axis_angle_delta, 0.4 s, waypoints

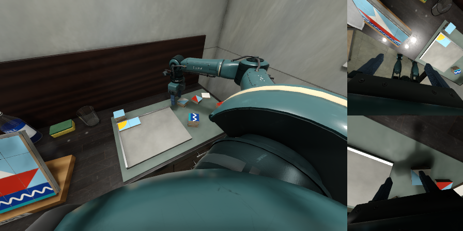R 467 -455 72, 0 0 -100, 30 -95 0, 72. L 462 122 375, 0 0 -100, 1 -100 0, 110. Base. Head -45 46. Camera 87 -57 499, 49 -49 -72, -70 -71 0

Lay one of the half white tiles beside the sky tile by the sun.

right position: -1.0 -5.0 0.0; rotation: -0.06 0.00 -1.00 10.3
left position: 0.0 0.0 0.0; rotation: -0.31 -0.50 -0.81 0.5
base: -0.1 0.0 0.0
